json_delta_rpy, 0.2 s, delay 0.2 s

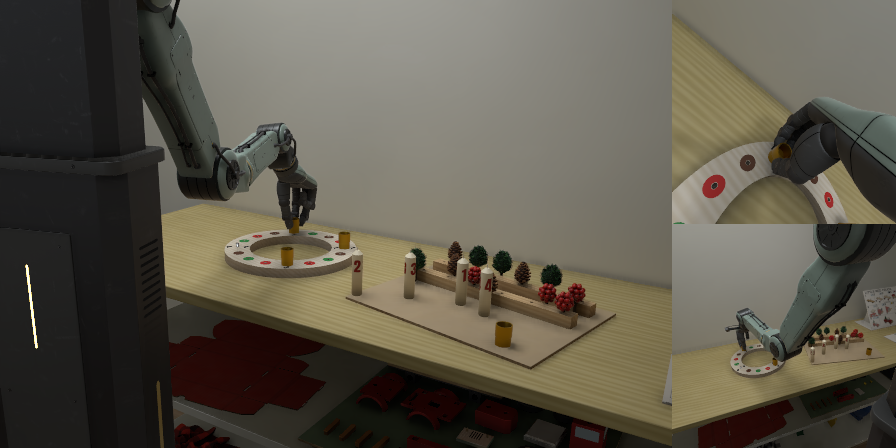R 777 -6 56, 0 1 -100, 98 -22 0, 20, tips 19 36 148, 32 74 150, 8 75 150, -13 51 68. Base. Camera -813 -559 506, 93 26 -26, 27 -96 1

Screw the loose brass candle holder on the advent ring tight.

{"arm": {"position": {"x": 0.5, "y": 1.6, "z": -0.1}, "rotation": {"roll": 0.0, "pitch": 0.1, "yaw": -13.5}, "grip": 0.05}}
